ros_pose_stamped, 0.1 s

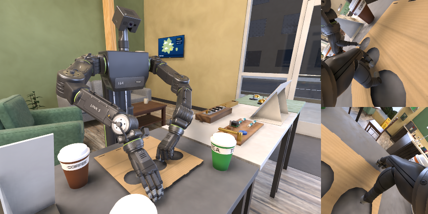R 682 -221 21, -1 0 -100, 99 13 -1, 81, tips 13 -15 101, 17 94 102, 3 94 103, -10 95 99, -23 92 83. L 591 -81 4, 9 1 -100, -11 99 0, 9, tips 14 -23 91, 15 -54 91, 5 -37 56, -8 -35 50, -18 -34 45. Base. Camera 1048 -442 387, -78 57 -26, 59 81 0
right_pose: {position: {x: 0.6817, y: -0.2206, z: 0.0211}, orientation: {x: -0.661, y: -0.750, z: 0.001, w: 0.004}}
right_gripper: {position: 0.0806}
right_thumb: {thumb_x: 0.0126, thumb_y: -0.0154, thumb_z: 0.1006}
right_index: {index_x: 0.0174, index_y: 0.0936, index_z: 0.1016}
right_middle: {middle_x: 0.0033, middle_y: 0.0942, middle_z: 0.1027}
right_ring: {ring_x: -0.0105, ring_y: 0.0951, ring_z: 0.0995}
right_little: {little_x: -0.0233, little_y: 0.0923, little_z: 0.0827}
left_pose: {position: {x: 0.5907, y: -0.0810, z: 0.0037}, orientation: {x: -0.053, y: 0.998, z: 0.003, w: 0.044}}
left_gripper: {position: 0.0095}
left_thumb: {thumb_x: 0.0140, thumb_y: -0.0231, thumb_z: 0.0907}
left_index: {index_x: 0.0147, index_y: -0.0536, index_z: 0.0913}
left_middle: {middle_x: 0.0051, middle_y: -0.0367, middle_z: 0.0562}
left_ring: {ring_x: -0.0080, ring_y: -0.0348, ring_z: 0.0504}
left_little: {little_x: -0.0183, little_y: -0.0342, little_z: 0.0452}
base: {forward: 0.0000, left: 0.0000, turn_left: 0.000}

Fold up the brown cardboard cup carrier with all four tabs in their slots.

right_pose: {position: {x: 0.6816, y: -0.2205, z: 0.0129}, orientation: {x: -0.661, y: -0.750, z: 0.003, w: 0.005}}
right_thumb: {thumb_x: 0.0124, thumb_y: -0.0155, thumb_z: 0.1006}
right_index: {index_x: 0.0174, index_y: 0.0938, index_z: 0.1015}
right_middle: {middle_x: 0.0032, middle_y: 0.0938, middle_z: 0.1030}
right_ring: {ring_x: -0.0106, ring_y: 0.0952, ring_z: 0.0991}
right_little: {little_x: -0.0232, little_y: 0.0924, little_z: 0.0823}
left_pose: {position: {x: 0.5898, y: -0.0803, z: 0.0156}, orientation: {x: -0.052, y: 0.998, z: 0.003, w: 0.045}}
left_gripper: {position: 0.0000}
left_thumb: {thumb_x: 0.0150, thumb_y: -0.0291, thumb_z: 0.0887}
left_index: {index_x: 0.0157, index_y: -0.0476, index_z: 0.0892}
left_middle: {middle_x: 0.0051, middle_y: -0.0367, middle_z: 0.0561}
left_ring: {ring_x: -0.0081, ring_y: -0.0358, ring_z: 0.0484}
left_little: {little_x: -0.0181, little_y: -0.0342, little_z: 0.0450}
base: {forward: 0.0001, left: 0.0002, turn_left: 0.000}
